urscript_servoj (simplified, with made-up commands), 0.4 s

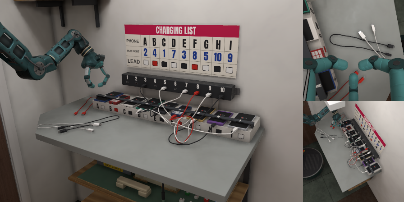R joints -34 34 81 -42 -97 -149, 521 167 143, -9 -33 -94, -96 29 -1, 23, tips 0 -21 136, 17 10 136, -17 10 136. Torso joints 756. Base. Camera 146 -1018 491, 46 82 -33, 87 -50 -3
servoj([-0.5882, 0.5998, 1.4157, -0.7348, -1.6853, -2.6001])
rq_move(215)
set_thumb([0.000, -0.021, 0.136])
set_index([0.017, 0.010, 0.136])
set_middle([-0.017, 0.010, 0.136])
set_torso([0.756])
set_base([0.000, 0.000, 0.0000])

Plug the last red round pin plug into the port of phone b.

servoj([-0.7843, 0.6856, 1.0382, -0.6622, -1.6010, -2.5363])
rq_move(218)
set_thumb([0.000, -0.019, 0.137])
set_index([0.017, 0.010, 0.137])
set_middle([-0.017, 0.010, 0.137])
set_base([0.000, 0.000, 0.0003])
